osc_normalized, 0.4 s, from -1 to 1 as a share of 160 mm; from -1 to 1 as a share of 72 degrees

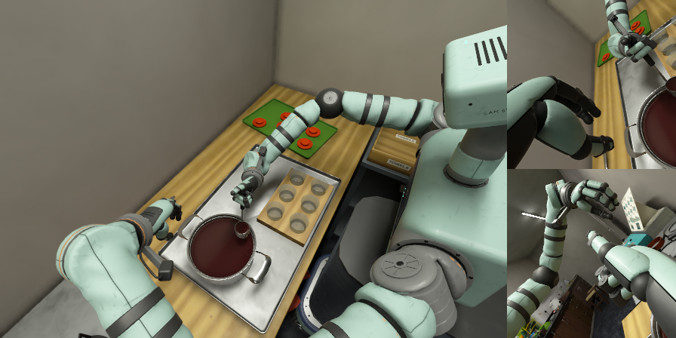R 413 202 259, -86 46 21, 48 87 5, 0, tips 54 80 67, 19 38 47, 4 38 45. L 521 359 308, 11 -15 -98, -37 91 -17, 27, tips 12 -19 105, 17 -58 105, 4 -59 105. Base. Camera 238 466 772, 36 -54 -76, -84 -54 -2

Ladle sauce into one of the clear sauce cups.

[-0.115, -0.421, -0.018, -0.005, 0.022, -0.030, 1.00, 0.000, 0.000, 0.000, 0.000, 0.000, 0.000, 0.000, 0.000, 0.000, 0.000, 0.000, 0.000, 0.000, 0.000, 0.000, 0.35, 0.000, 0.000, 0.000, 0.000, 0.000, 0.000, 0.000, 0.000, 0.000, 0.000, 0.000, 0.000]
